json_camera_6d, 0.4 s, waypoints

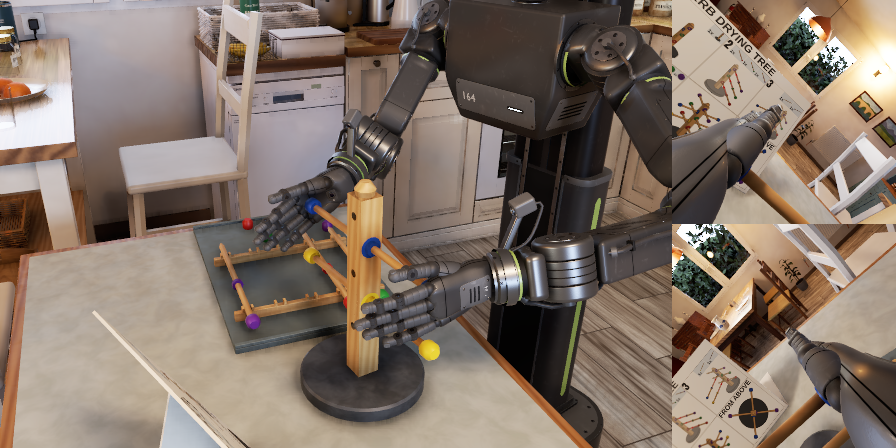R -30 -1 898, 7 59 -80, -94 31 15, 23, tips 47 87 62, 22 118 85, 4 129 85, -15 122 82, -34 103 71. L 59 56 758, -84 -16 51, 52 -48 71, 24, tips 46 -87 62, 23 -120 81, 3 -127 88, -14 -119 85, -33 -103 72. Base. Camera 611, 0 -90 -44
{"right": {"position": [-0.030, -0.001, 0.898], "rotation": [-0.339, -0.741, -0.579, -0.938, 0.311, 0.151], "gripper": 0.023, "thumb": [0.047, 0.087, 0.062], "index": [0.022, 0.118, 0.085], "middle": [0.004, 0.129, 0.085], "ring": [-0.015, 0.122, 0.082], "little": [-0.034, 0.103, 0.071]}, "left": {"position": [0.059, 0.056, 0.758], "rotation": [-0.131, -0.864, -0.485, 0.521, -0.477, 0.708], "gripper": 0.024, "thumb": [0.046, -0.087, 0.062], "index": [0.023, -0.120, 0.081], "middle": [0.003, -0.127, 0.088], "ring": [-0.014, -0.119, 0.085], "little": [-0.033, -0.103, 0.072]}, "base": [0.000, 0.000, 0.000]}

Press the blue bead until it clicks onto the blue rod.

{"right": {"position": [-0.027, -0.002, 0.896], "rotation": [-0.338, -0.747, -0.572, -0.939, 0.308, 0.153], "gripper": 0.023, "thumb": [0.046, 0.087, 0.062], "index": [0.023, 0.120, 0.081], "middle": [0.004, 0.128, 0.086], "ring": [-0.015, 0.122, 0.082], "little": [-0.034, 0.103, 0.072]}, "left": {"position": [0.054, 0.055, 0.763], "rotation": [-0.129, -0.862, -0.490, 0.525, -0.478, 0.704], "gripper": 0.024, "thumb": [0.047, -0.087, 0.063], "index": [0.023, -0.121, 0.081], "middle": [0.003, -0.130, 0.085], "ring": [-0.014, -0.121, 0.082], "little": [-0.034, -0.102, 0.072]}, "base": [0.000, 0.000, 0.001]}
